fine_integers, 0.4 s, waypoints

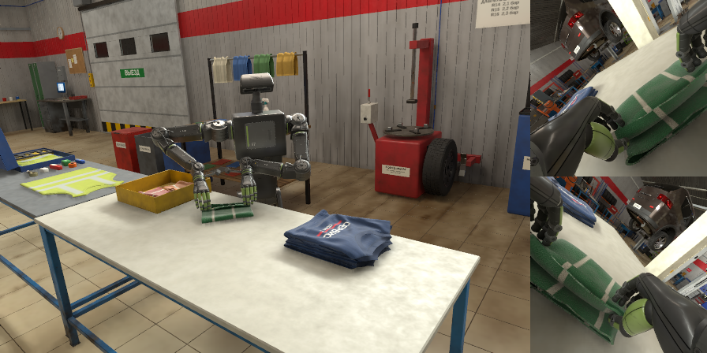R 349 -320 41, 31 4 -95, 94 12 31, 22, tips 16 30 125, 22 67 127, 5 67 127, -14 70 124, -31 70 112. L 345 -124 43, 30 -3 -95, -95 8 -30, 23, tips 16 -30 124, 21 -66 127, 3 -69 127, -14 -70 124, -31 -71 112. Base. Camera 2190 -233 729, -95 11 -29, 13 99 -6
34917,-31981,4067,19222,21829,3466,2225,1565,3010,12468,2247,6727,12703,531,6743,12696,-1402,6965,12415,-3053,7008,11192,34515,-12419,4332,-19752,21430,-3346,2282,1619,-2960,12447,2143,-6613,12711,339,-6872,12665,-1415,-6985,12355,-3073,-7111,11236,0,0,0

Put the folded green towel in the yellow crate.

34226,-31948,4489,19248,21863,3442,6106,1529,902,12408,2046,8435,12498,377,8511,12471,-1247,8401,12177,-2729,8642,10952,33848,-12461,4776,-19748,21427,-3353,6063,1483,-866,12434,2114,-8461,12529,413,-8459,12540,-1225,-8502,12132,-2788,-8592,10960,4,-3,0
